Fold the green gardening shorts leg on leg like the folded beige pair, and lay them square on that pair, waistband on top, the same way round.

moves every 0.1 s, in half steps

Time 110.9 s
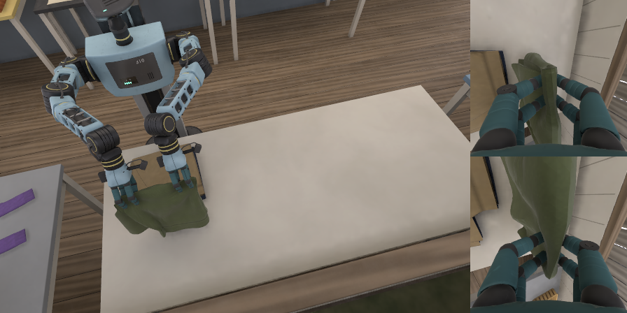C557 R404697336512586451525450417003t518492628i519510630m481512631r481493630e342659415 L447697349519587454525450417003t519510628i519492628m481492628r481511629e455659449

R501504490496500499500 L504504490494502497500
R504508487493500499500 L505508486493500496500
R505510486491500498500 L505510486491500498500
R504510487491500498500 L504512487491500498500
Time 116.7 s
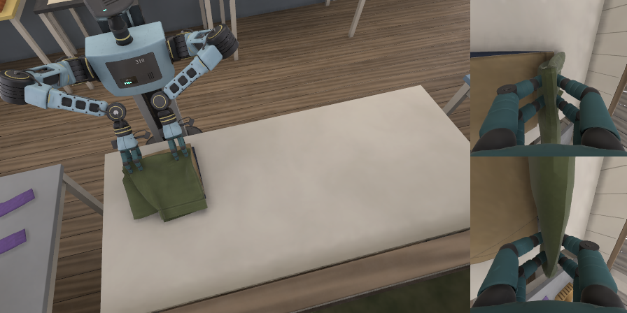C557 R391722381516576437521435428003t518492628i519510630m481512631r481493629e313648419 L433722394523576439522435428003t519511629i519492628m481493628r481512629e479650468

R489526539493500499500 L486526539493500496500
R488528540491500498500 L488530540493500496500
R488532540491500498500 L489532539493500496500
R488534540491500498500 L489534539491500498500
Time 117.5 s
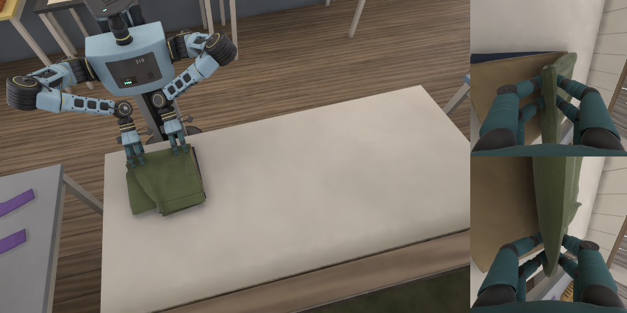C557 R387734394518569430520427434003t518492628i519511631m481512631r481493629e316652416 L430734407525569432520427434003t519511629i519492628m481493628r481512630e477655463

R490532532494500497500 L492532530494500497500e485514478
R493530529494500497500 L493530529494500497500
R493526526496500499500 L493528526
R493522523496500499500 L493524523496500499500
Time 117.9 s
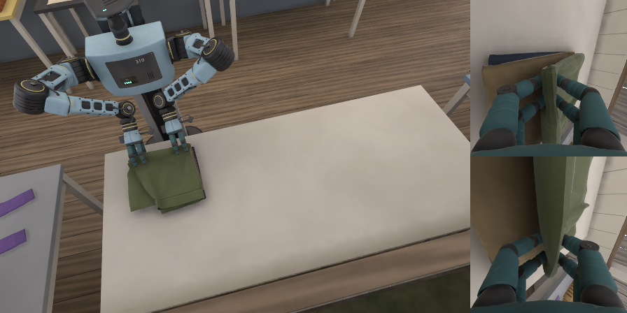C557 R386740399519566428519425436003t518492628i519511631m481513631r481493629e321655414 L428740411526566430519425437003t519511629i519492628m481493628r481512630e475657460

R492520520496500499500 L494522522496500499500
R494518519 L494518519
R495516517 L494516516
R495512514497500500500 L496512513499500499500
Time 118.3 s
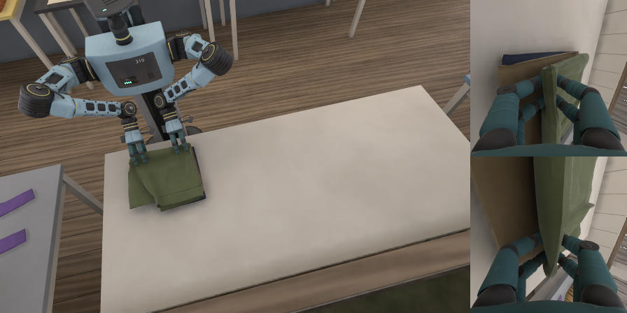C557 R385743401519565426519424438003t518492628i519511631m481513631r481493629e324658413 L427743414526565428519424438003t519511629i519492628m481493628r481512630e473660457

R496508510 L498508509
L499504504499500499500
L500500503
hold
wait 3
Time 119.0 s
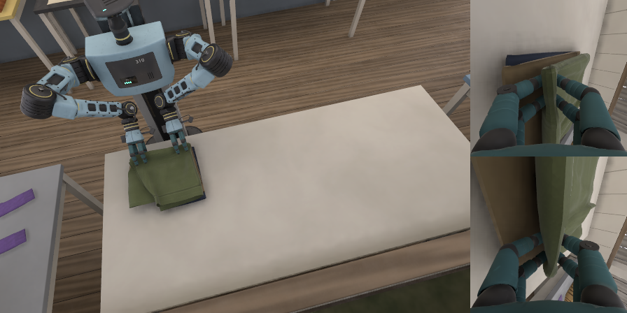C557 R384744402519564426519423438003t518492628i519511631m481513631r481493629e325659412 L427744415526564428518424438003t519511629i519492628m481493628r481512630e473661456

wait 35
R499500504 L499500504
R497500506 L497500506
R496500510 L498502509
R496500510 L496502510
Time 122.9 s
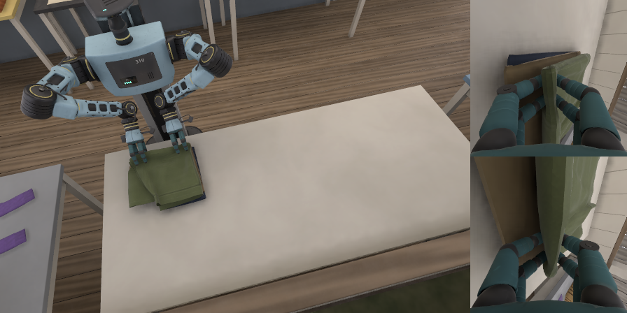C557 R384744403519564426519423438003t518492628i519511631m481513631r481493629e325659412 L427744416526564428518424438003t519511629i519492628m481493628r481512630e473662456

R496502510 L498502511
R498502509 L496502510
hold
hold
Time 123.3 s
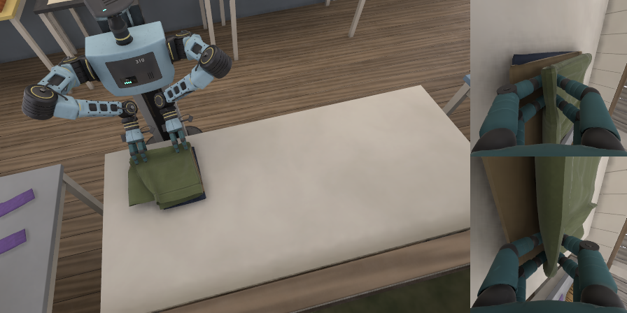C557 R384745404519564426519423438003t518492628i519511631m481513631r481493629e326660412 L427745417526564428518424438003t519511629i519492628m481493628r481512630e472662456

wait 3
Rt501518490i500467477m500465476r500531478 Lt499481490i500527483m500527482r500468480
R497498503t501502498i500486492m500484491r500510493 L500498503t499496497i500508495m500508495r500487493
Rt501485502i500511500m500509499r500486501 Lt500513502i500486503m500485503r500510501
Rt501480503i500518501m500516500r500478502 Lt500518502i500479503m500478503r500517501
Rt500479503i500522501m500519501r500477502 Lt500519502i500477503m500476503r500520502
Rt500487501i500515501 Lt500511501i500485501m500484501r500514501
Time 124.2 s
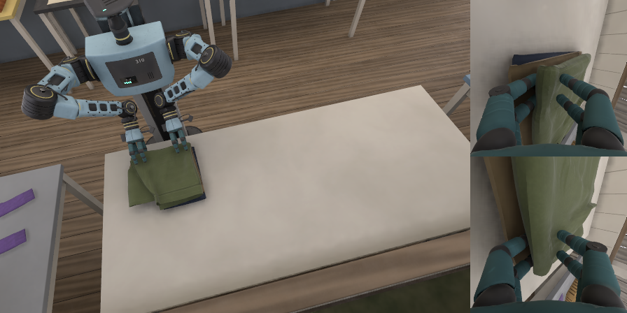C557 R384745404519564426519423439033t519475631i519524631m481524631r481476631e326660412 L427745417526564428518423438034t519527631i519476631m481477631r481524631e472662456

Ri500506500m500506500r500493500 Lt500503501i500493501r500506501
Rt500496500m500501500 Lt500499500r500501500
R500498503i500499500 L499498501i500497501m500495501
R500496503m500499500 Lr500499500
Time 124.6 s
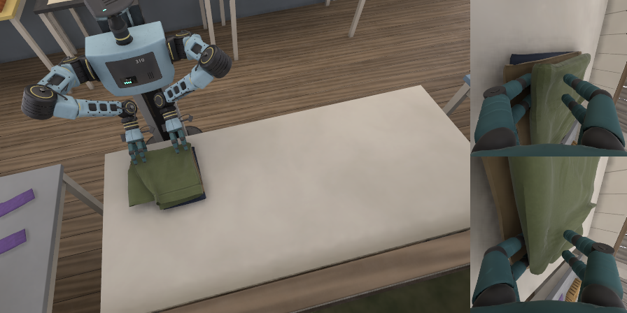C557 R384744404519564426519423439044t519470631i519530631m481530631r481471631e325660412 L427744417526564428518423438042t519529631i519471631m481471631r481530631e472662456

R499494504 L499494504
R499494504 L499494504i500498500
R499494504t500500499i500497500m500497500r500501500 L499492504
R497494503t500506499i500491498m500491498r500509498
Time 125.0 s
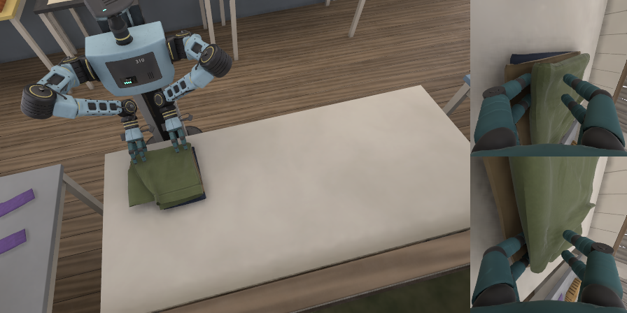C557 R384744404519564426519423439043t519469631i519528631m481528631r481470631e325659412 L427744417526564428518423438044t519529631i519469631m481469631r481529631e472662456

R499492501t500512498i500483496m500484496r500517496 L500492503i500501500m500499500
Rt500515497i500480494m500480494r500521494
R500494503t500510498i500487497m500487497r500513497 L499494501i500502500m500501500
Rt500505500i500495500m500495500r500505500 Lm500502500
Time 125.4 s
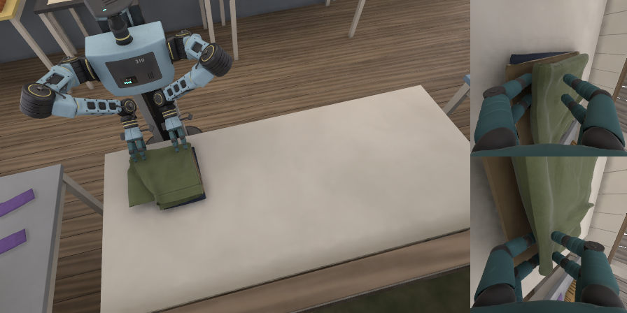C557 R384743404519564426519423438012t519483628i519511627m481512627r481488627e325658412 L427743417526564428518423438043t519529631i519470631m481468631r481529631e473661456

Rt500501501i500501502m500501502r500499502 Lm500503500
Ri500503502m500502502r500498502
Rt500499501i500503502
Ri500503501m500502501r500499501
Rt500499501i500503501m500502501r500498501
hold
Ri500502501m500502501
Rr500499501
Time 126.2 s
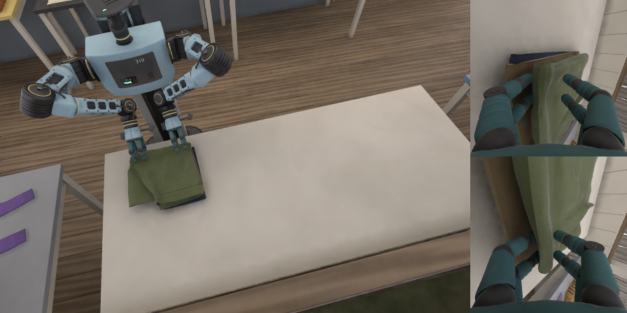C557 R384743404519564426519423438019t519481631i519516630m481516630r481483630e325658412 L427743417526564428518423438042t519529631i519470631m481471631r481529631e473661456

hold
hold
L499500501
Ri500501500
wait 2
R499498501t500499500m500501500r500499500
R499496501t500495501i500505501m500506501r500494501e500492503
R499494501t500488501i500514501m500514501r500486501
R500492503t500484500i500518500m500518500r500483500
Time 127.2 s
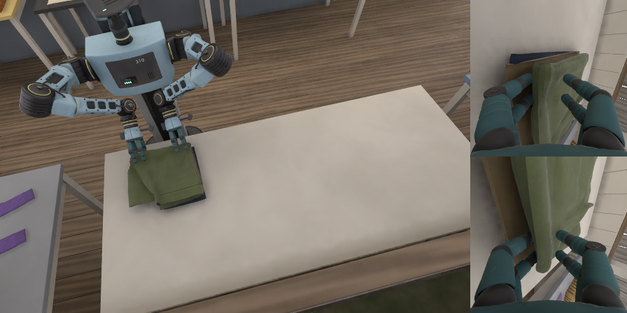C557 R384742404519564426519423438028t519477631i519521631m481521631r481478631e325658413 L427743417526564428518423438042t519529631i519470631m481471631r481529631e473661456

R500492503t500487500i500515500m500515500r500486500
R499492501
R499494501
R499494501
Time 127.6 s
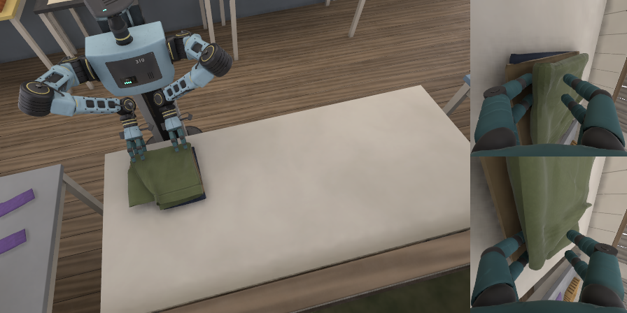C557 R384741404519564426519423439055t519464631i519535631m481535631r481465631e324657413 L427743417526564428518423438042t519529631i519470631m481471631r481529631e473661456

hold
R500496503
hold
hold
hold
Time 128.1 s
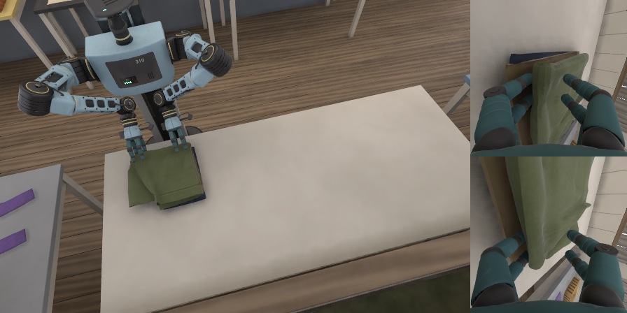C557 R384740405519564426519423438055t519464631i519535631m481535631r481465631e324656413 L427743417526564428518423438042t519529631i519470631m481471631r481529631e473661456

B496500500
B484500500
B470500500
R496494510 B465500499
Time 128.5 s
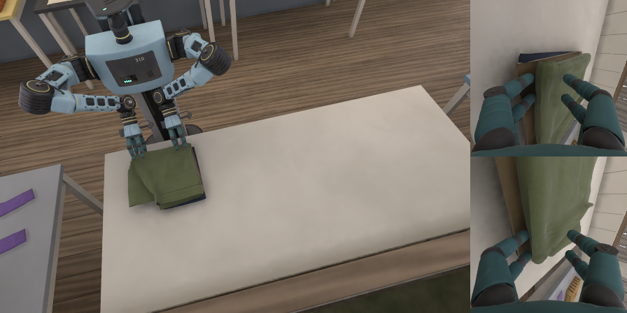C557 R382741410519565426519424438055t519464631i519535631m481535631r481465631e322656420 L425743422526565428518424438042t519529631i519471631m481471631r481529631e471661463

B472500499
B486500500
hold
hold
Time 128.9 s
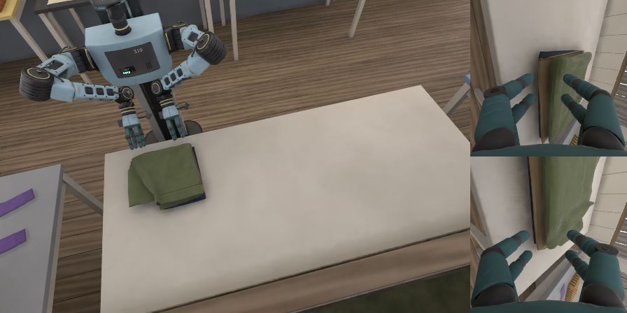C557 R379740419519564426518423439055t519464631i519535631m481536631r481465631e320656427 L422742432526564428518423439042t519529631i519471631m481471631r481529631e469661470

hold
hold
hold
hold
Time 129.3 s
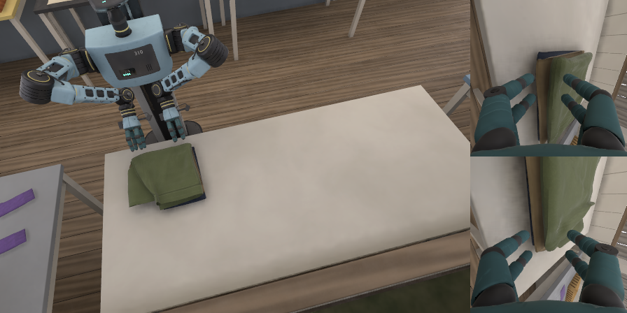C557 R380740418519564426519423439055t519464631i519535631m481535631r481465631e320656427 L422743431526564428518423438042t519529631i519471631m481471631r481529631e469661470

hold
hold
hold
hold
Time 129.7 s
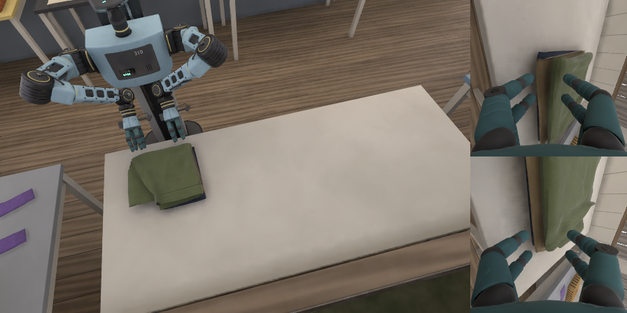C557 R380740418519564426519423438055t519464631i519535631m481535631r481465631e320656427 L423743430526564428518424438042t519529631i519471631m481471631r481529631e469661470

R499488501504500501500t500494500i500506500m500506500r500494500 L500488503504500501500t500506500i500494500m500494500r500506500
R500478500509500502500t500482500i500518500m500518500r500482500 L501478501509500502500t500518500i500482500m500482500r500518500
R503468500511500502500t500472500i500529500m500529500r500471500 L503468500512500505500t500529500i500471500m500471500r500529500
R504464501513500504500t500478500i500526500m500526500r500474500 L503462500512500505500t500531500i500468499m500468499r500532499
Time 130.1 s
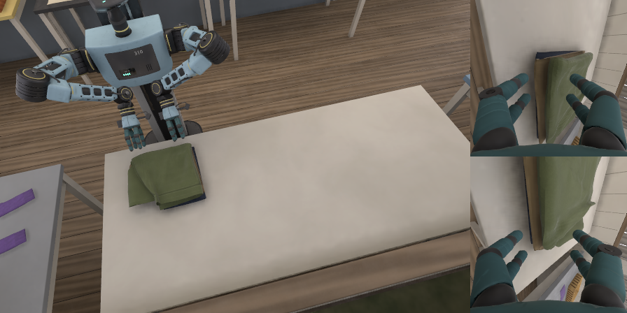C557 R380737418518568429519426435084t519448632i519549632m481549632r481451632e316654428 L423740431525568431519426435071t519545632i519457632m481457632r481542632e471659473

R504460498514500505500t500486499m500517499r500483499 L506458497514500505500t500521500r500524499
R506458497517500505500t500495499 L508456497516500506500t500511499i500487499
R507456493519500503500e465474517 L511454494519500506500e528470547
R510456492520500505500 L512452492519500506500m500498500
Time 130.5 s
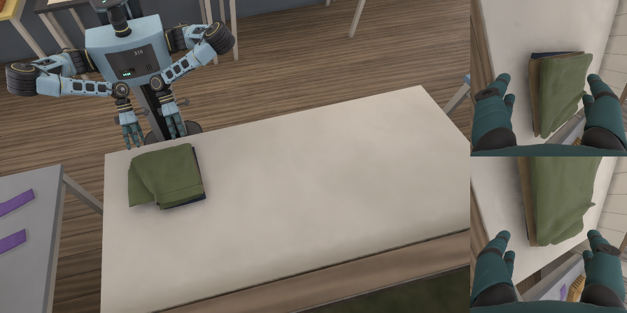C557 R381730417516575436521434428112t518435631i519566631m481565631r481435631e310650431 L424732430523575438522434428112t519566631i519434631m481435631r481566631e476654480

R511454491520498505500 L512450489520502508500
R512452489522498506500 L515452487520500508500
R513454485522500506500 L518452486522500509500
R516454482522500506500 L520452483520500508500
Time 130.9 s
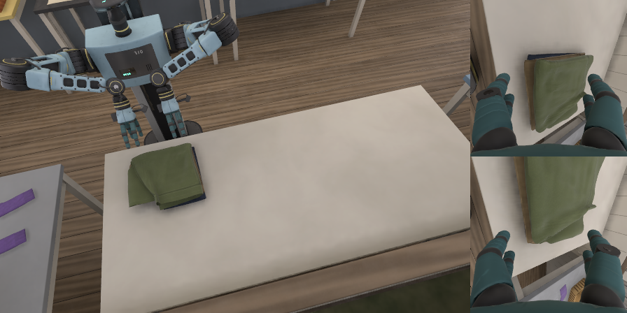C557 R383722415514583447524445420112t518434631i519566631m481566631r481434631e306647433 L427724428519583448524445420112t519566631i519434631m481434631r481566631e481651487

R517458481522500506500 L525454482522502509500
R519458479523500505500 L526456478522502509500
R520460478523500505500 L530458476523500507500
R523462475522500506500 L530460473522500506500
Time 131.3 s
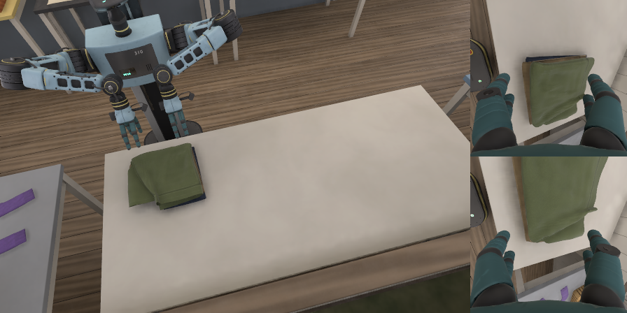C557 R386715412511591459526458413112t518434631i519566631m481566631r481434631e306647433 L432716424514591460526458413112t519566631i519434631m481434631r481566631e483651491

R523466472522498506500 L531462474520500508500
R524468471522498506500 L533464473520500508500
R526470472520500505500 L534468471520500508500e492498490
R526472472520500505500e541504494 L534470469520500508500
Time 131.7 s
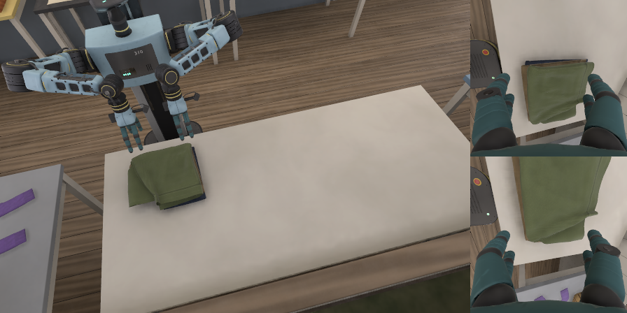C557 R391709406507596472528471408112t518434631i519566631m481566631r481434631e311648431 L438710419509596473528472408112t519566631i519434631m481434631r481566631e483651491

R524476471519500503500 L534472469519500506500
R524478471517500505500 L533476470516500506500
R524482471516500503500 L533480473514500505500
R523484472516500503500 L531482474513500504500
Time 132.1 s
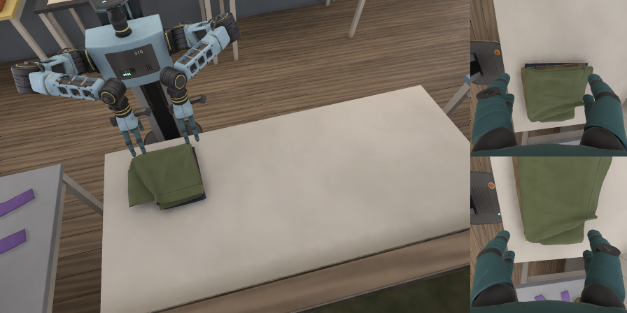C557 R395705401504599484528484405112t518434631i519566631m481566631r481434631e319650430 L444706414505599484529484406112t519566631i519434631m481434631r481566631e481652487

R520486475513500504500 L528484475513500504500
R516488479510500504500 L523488478510500504500
R509492487 L515492487506500503500
hold
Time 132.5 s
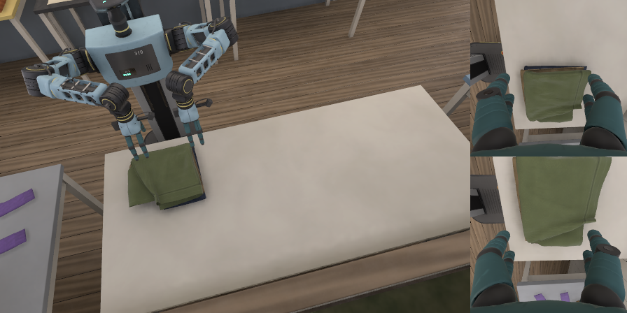C557 R399703397502600492528491405112t518434631i519566631m481566631r481434631e326652429 L448704409502600491529491405112t519566631i519434631m481434631r481566631e479653484

hold
hold
hold
hold
hold
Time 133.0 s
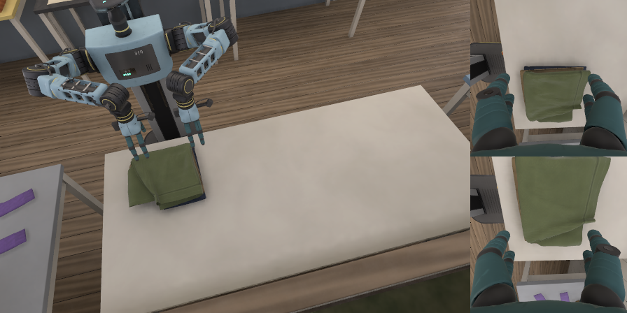C557 R399703397502600491529491405112t518434631i519566631m481566631r481434631e326652429 L449703409502600491529491405112t519566631i519434631m481434631r481566631e479653484

hold
R496500502
hold
hold
R499500501
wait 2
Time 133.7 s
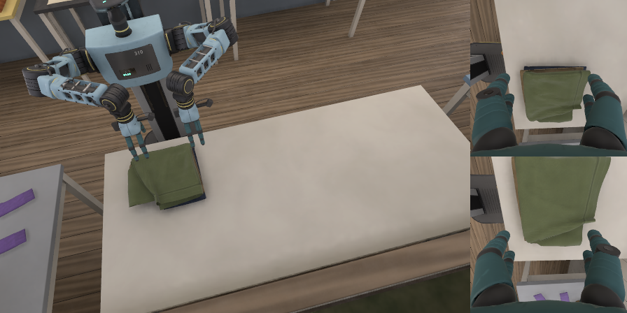C557 R399703397502600491529491405112t518434631i519566631m481566631r481434631e326652429 L449703409502600491529491405112t519566631i519434631m481434631r481566631e479653484

R493498499500492500500
R487498494500486500500
R481500491501480501500
R480500490501478501500
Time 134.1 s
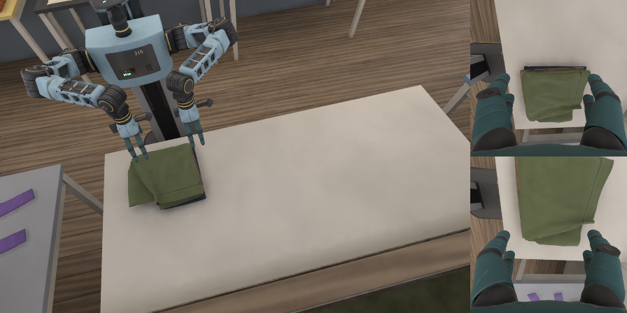C557 R397704395502600492537492407112t518434631i519566631m481566631r481434631e324653429 L449703409502600491529491405112t519566631i519434631m481434631r481566631e479653484

R478500488500476503500
R478500488499474501500
R477500487499474501500e486502498
R475500486500472500500
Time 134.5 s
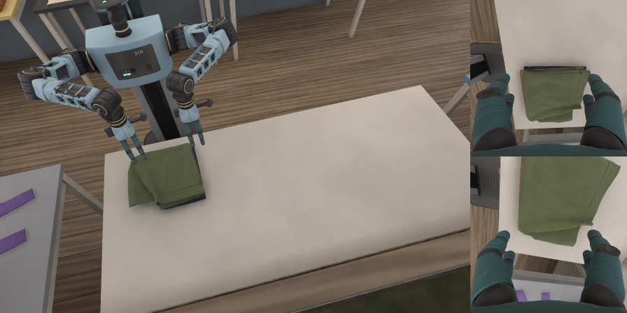C557 R393704393503600492551492415112t518434631i519566631m481566631r481434631e321654428 L449703409502600491529491405112t519566631i519434631m481434631r481566631e479653484

R475500486501470501500
R475502486500468503500
R475502486500468503500
R474502484499466501500
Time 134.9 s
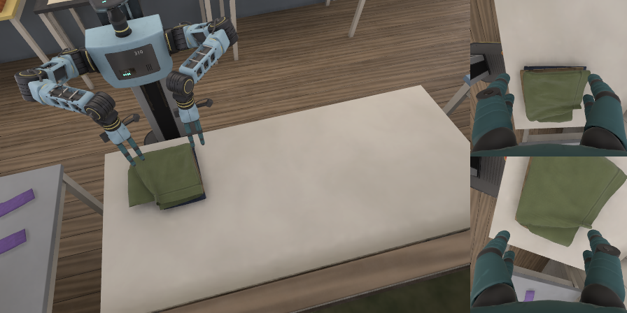C557 R389704390503600493567493427112t518434631i519566631m481566631r481434631e319655427 L449703409502600491529491405112t519566631i519434631m481434631r481566631e479653484

R474502484500466500500
R474504484500464500500
R472506483500462500500
R472506483499462501500e486508498
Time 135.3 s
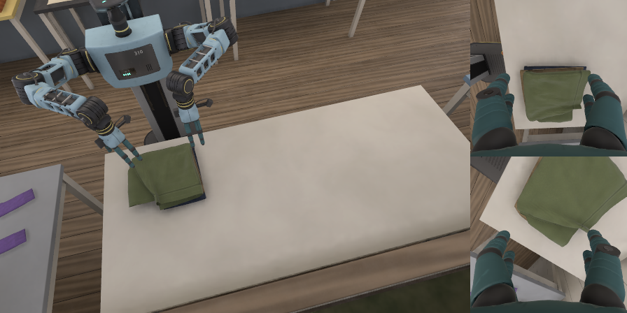C557 R384705386505600494583493444112t518434631i519566631m481566631r481434631e315657427 L448703409502600491529491405112t519566631i519434631m481434631r481566631e479653484

R474504484500462500500e489506498
R474504484500460500500
R474506484500460500500
R472508483499458499500
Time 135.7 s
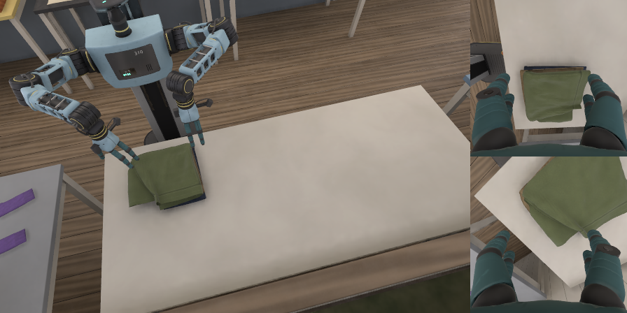C557 R380706383506600495594493466112t518434631i519566631m481566631r481434631e312658426 L448703409502600491529491405112t519566631i519434631m481434631r481566631e479653484

R475510483499458499500
R475510483499458499500
R475510483499458499500
R477512484497458497500
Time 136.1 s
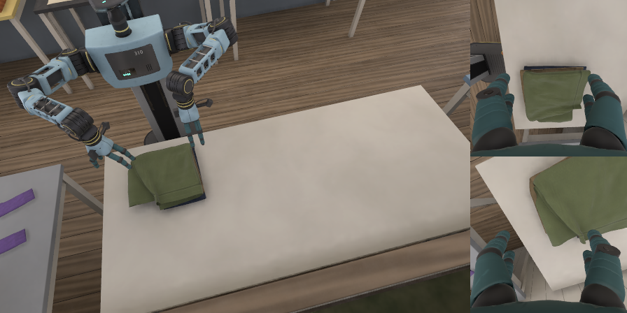C557 R375708380508600497599491492112t518434631i519566631m481566631r481434631e308661426 L448703409502600491529491405112t519566631i519434631m481434631r481566631e479653484

R477512484498456496500e484514499
R478512485498456496500e487512499
R478512485498456496500e490512499
R479514484497456494500e489516498
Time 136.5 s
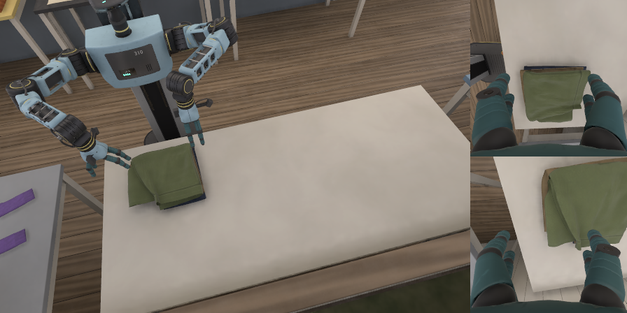C557 R371711377512599498597489520112t518434631i519566631m481566631r481434631e305664426 L448703409502600491529491405112t519566631i519434631m481434631r481566631e479653484

R481514485497456494500e487518499
R481514485495456493500e490518496
R481516485495456493500e491516498
R482516487495456493500
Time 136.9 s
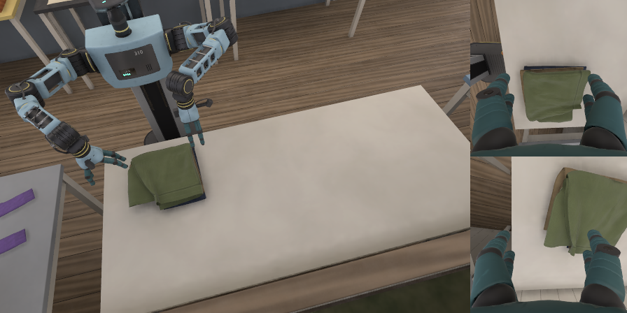C557 R368714373516599500587485546112t518434631i519566631m481566631r481434631e303667425 L448703409502600491529491405112t519566631i519434631m481434631r481566631e479653484

R482518487495456493500
R485518487494458492500
R485518487494458492500
R487520488494458492500
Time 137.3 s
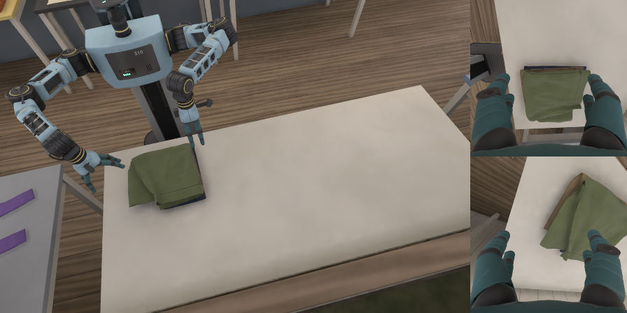C557 R366717371521598502571483568112t518434631i519566631m481566631r481434631e301670425 L448703409502600491529491405112t519566631i519434631m481434631r481566631e479653484

R488520489492458490500
R488520489492460490500
R488520489492460490500
R490520491492460490500
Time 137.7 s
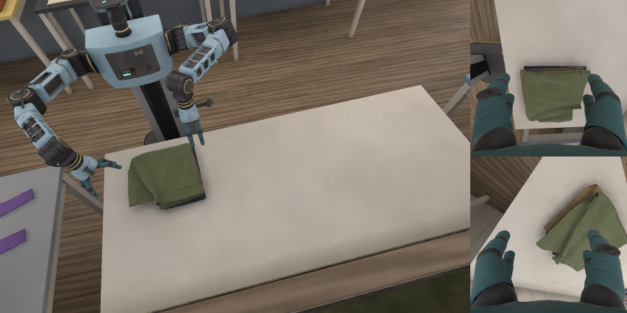C557 R364721368526596504550483585112t518434631i519566631m481566631r481434631e300674425 L448703409502600491529491405112t519566631i519434631m481434631r481566631e479653484

R491520492491462489500
R491520492491464489500e500510497
R494520492491464489500
R494520492491464489500
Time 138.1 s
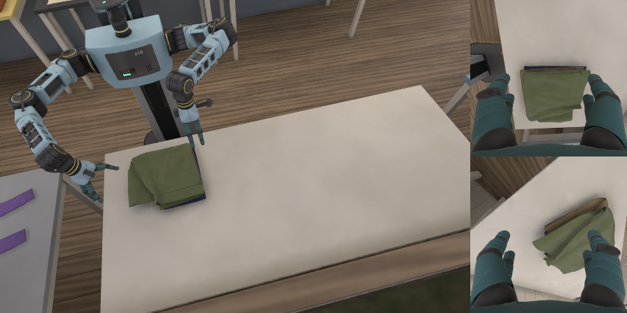C557 R363725366532595506528485595112t518434631i519566631m481566631r481434631e299676425 L448703409502600491529491405112t519566631i519434631m481434631r481566631e479653484

R494520492491466489500
R493520493490468491500
R494520495490468491500
R496520496491470489500
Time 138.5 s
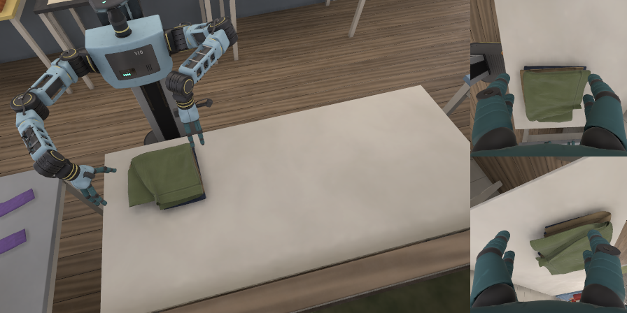C557 R362729365536593507507490599112t518434631i519566631m481566631r481434631e298679425 L448703409502600491529491405112t519566631i519434631m481434631r481566631e479653484

R498520496491470489500
R498520496491472489500
R498518496491474489500
R498518496491476489500
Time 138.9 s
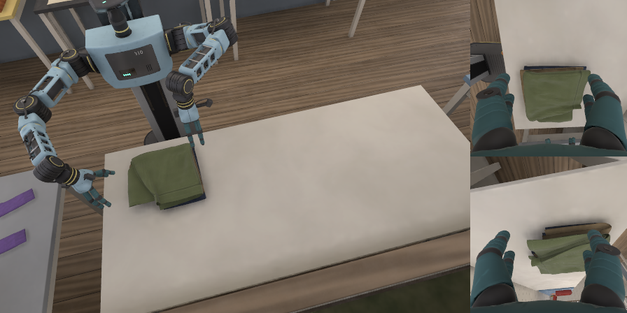C557 R361732364541591509489495599112t518434631i519566631m481566631r481434631e299683424 L448703409502600491529491405112t519566631i519434631m481434631r481566631e479653484

R498516496490478491500
R499516499491478492500
R499514499491480492500
R499512499494484492500
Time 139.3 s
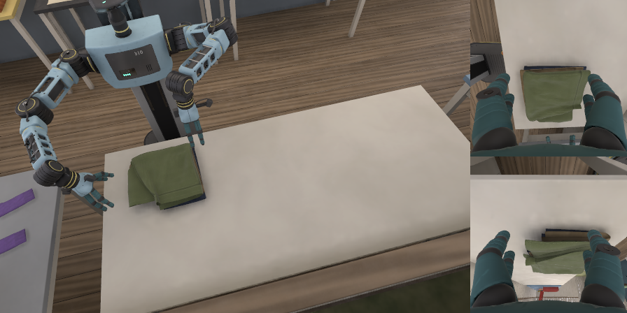C557 R361735363545589510475501597112t518434631i519566631m481566631r481434631e299685424 L448703409502600491529491405112t519566631i519434631m481434631r481566631e479653484

R500506500494490495500
hold
R500500503
R500500503500500500500
hold
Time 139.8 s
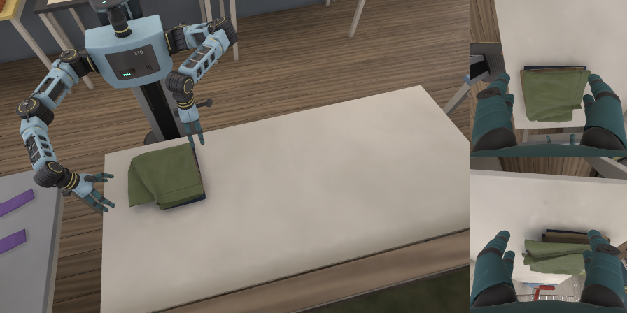C557 R361736362546588510472504596112t518434631i519566631m481566631r481434631e299686424 L448703409502600491529491405112t519566631i519434631m481434631r481566631e479653484

hold
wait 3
R500496503
hold
hold
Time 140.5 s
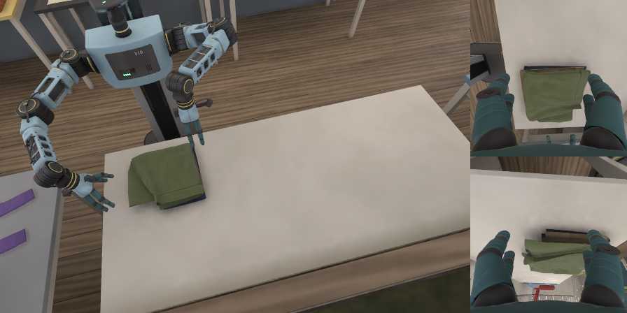C557 R361736362546588510472504596112t518434631i519566631m481566631r481434631e299686424 L448703409502600491529491405112t519566631i519434631m481434631r481566631e479653484

hold
R500504503504502496500
R500508503505504491500
R500514503509506487500
R500516503510508482500
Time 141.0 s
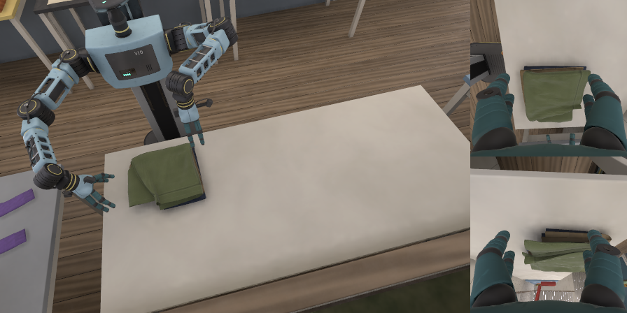C557 R362737362550586512474502597112t518434631i519566631m481566631r481434631e299688424 L448703409502600491529491405112t519566631i519434631m481434631r481566631e479653484

R499518504512510481500
R497520503513510480500
R499520504513510480500e503522503
R500520503513510480500e506522503
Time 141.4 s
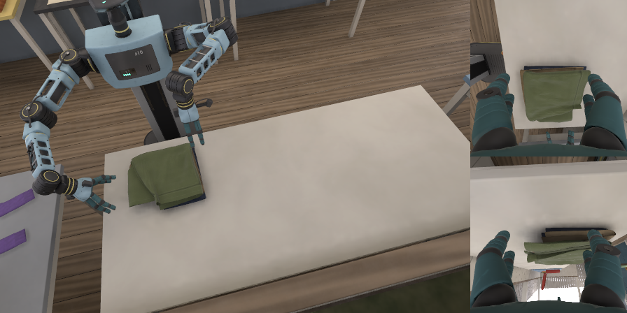C557 R362741363561578515480496598112t518434631i519566631m481566631r481434631e298692425 L448703409502600491529491405112t519566631i519434631m481434631r481566631e479653484

R500520503512510478500e504520501
R500520503512510481500e506522503
R500516503510510482500
R500512503509508487500
